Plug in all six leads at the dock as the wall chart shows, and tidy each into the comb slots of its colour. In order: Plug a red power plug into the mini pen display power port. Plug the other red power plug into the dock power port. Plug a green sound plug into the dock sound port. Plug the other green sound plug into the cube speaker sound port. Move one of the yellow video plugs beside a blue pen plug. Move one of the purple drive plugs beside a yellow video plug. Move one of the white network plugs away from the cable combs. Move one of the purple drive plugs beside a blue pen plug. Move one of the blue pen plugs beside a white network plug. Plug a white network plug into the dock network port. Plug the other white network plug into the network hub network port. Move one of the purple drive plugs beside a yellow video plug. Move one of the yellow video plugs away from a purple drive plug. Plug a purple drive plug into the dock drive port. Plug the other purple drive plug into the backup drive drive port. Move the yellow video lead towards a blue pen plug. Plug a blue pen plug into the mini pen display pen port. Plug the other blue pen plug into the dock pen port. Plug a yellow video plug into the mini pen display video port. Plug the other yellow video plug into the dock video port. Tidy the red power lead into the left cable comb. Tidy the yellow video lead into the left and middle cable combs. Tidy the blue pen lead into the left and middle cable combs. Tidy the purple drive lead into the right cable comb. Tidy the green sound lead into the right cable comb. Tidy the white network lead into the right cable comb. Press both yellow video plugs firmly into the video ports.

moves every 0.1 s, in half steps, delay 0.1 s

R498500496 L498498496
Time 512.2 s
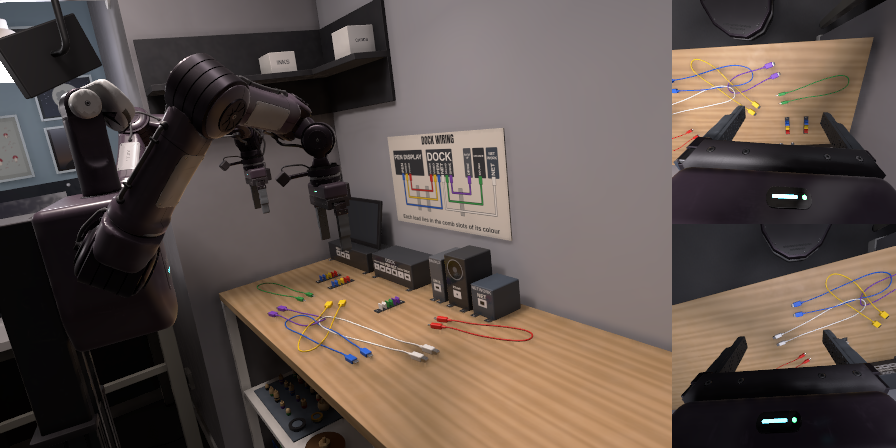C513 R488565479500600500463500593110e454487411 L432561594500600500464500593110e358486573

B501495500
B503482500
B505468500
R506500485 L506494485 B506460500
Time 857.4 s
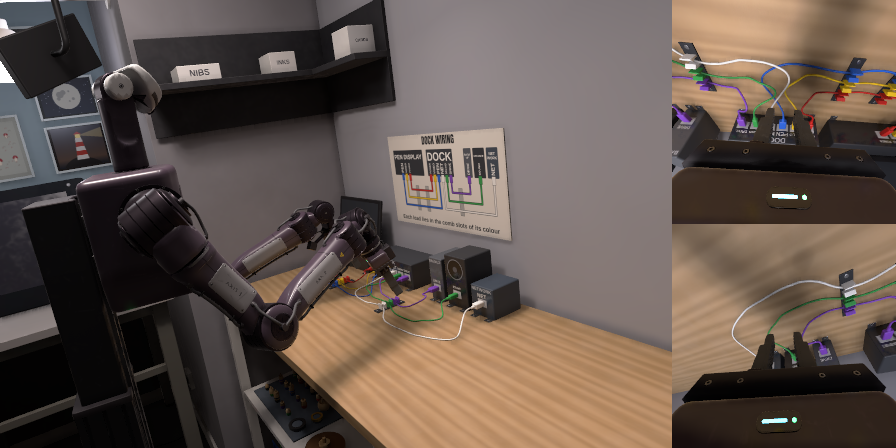C513 R521618532540592506482501598026e449597461 L497618599537591518455501589027e397601561

R500500534500484498500 L519500524500520500500
R501500520500490498500 L512498515502514500500
R499498508502496500500
hold
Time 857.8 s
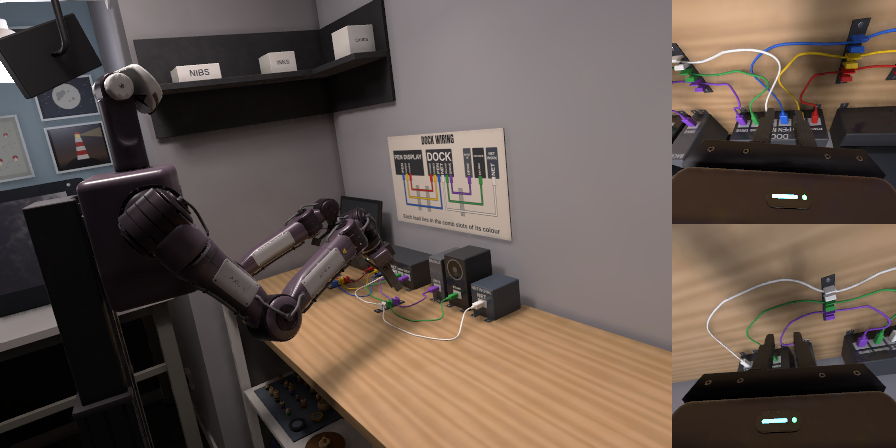C513 R522618540539591511471501596026e450595465 L502618605539591512470501595027e404598559

L498498498500500500500
hold
hold
L498498498
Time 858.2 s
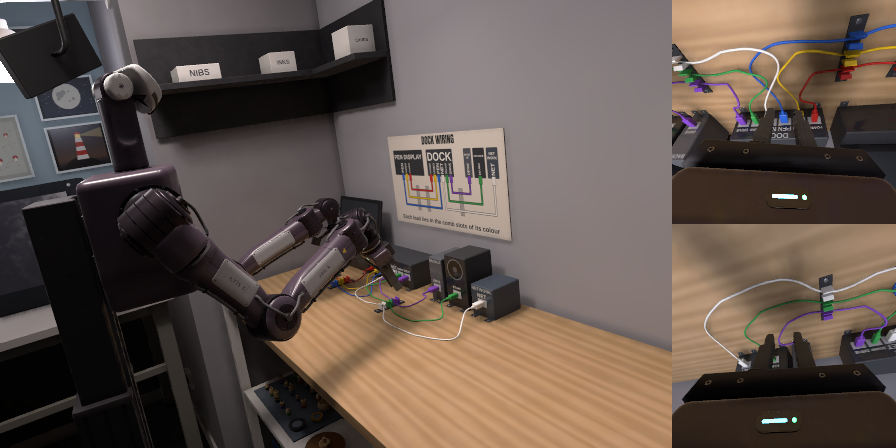C513 R522618541539591512470500596026e450595465 L502618605539591511470501596027e404598559

hold
B500503503
B501514512
B501528523
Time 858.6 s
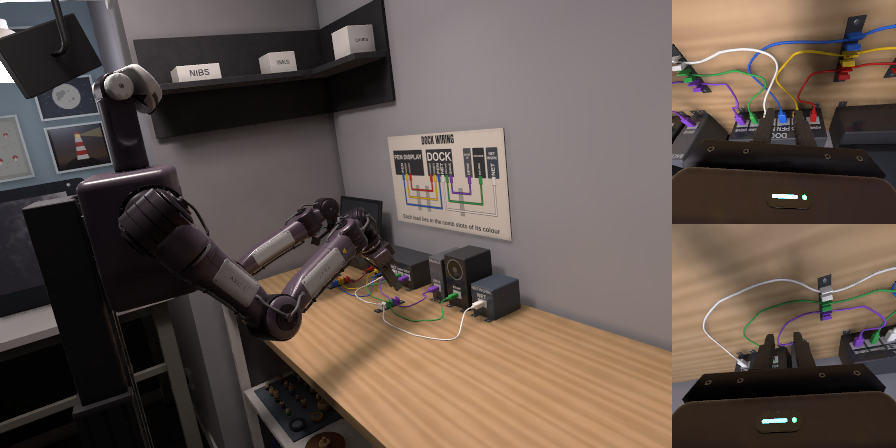C513 R521618542539591513470500595026e450595465 L501618606539591512470500595027e404598560

B501540533
B501548541
B502552544
B502550542
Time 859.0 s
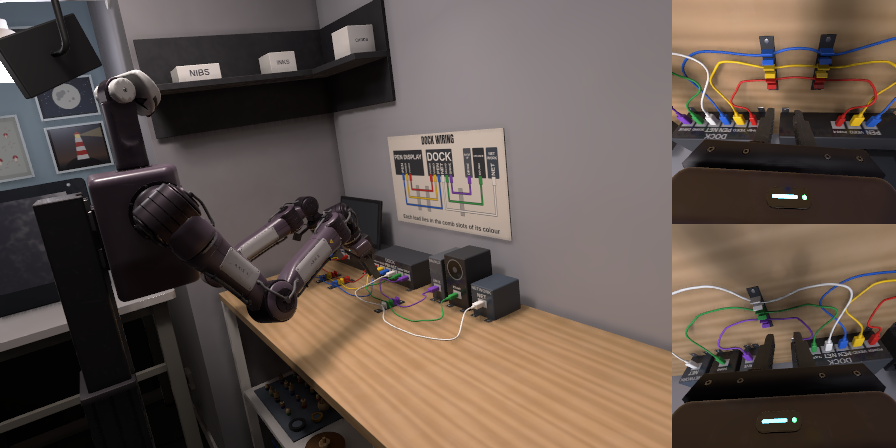C513 R507618576537591516460500591026e446595488 L480619638537591516459501591027e390598577

B501543536
B501531527
B500517515
hold
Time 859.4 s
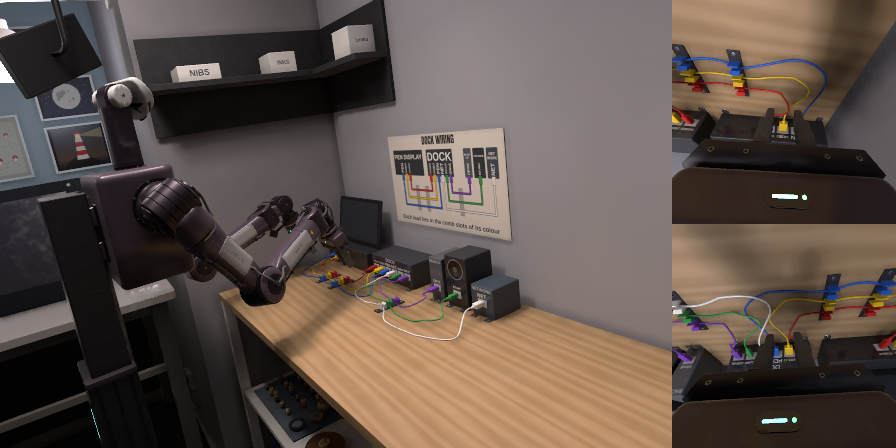C513 R490618605536591519451501587026e438595513 L457618664536591519451501587027e373598596

hold
hold
hold
hold
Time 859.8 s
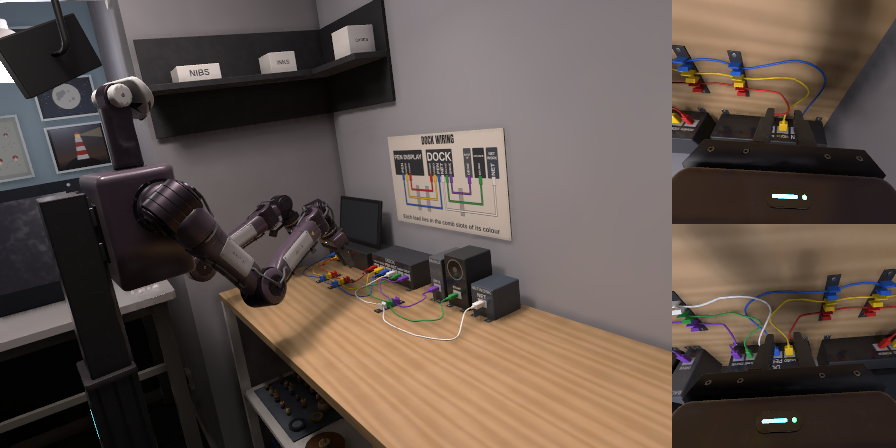C513 R491618604535591520451500587026e437595515 L458618662535591520451500587027e372598597

hold
hold
hold
hold
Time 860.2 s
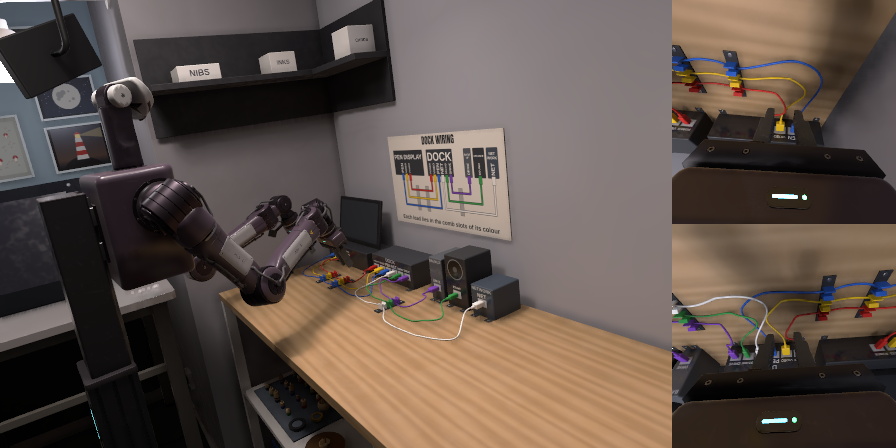C513 R490618605535591520450500587026e437595515 L457618663536591520450501587027e372598597

hold
R511502505 L511500505
R526504513 L526504513
R545508524 L545510524
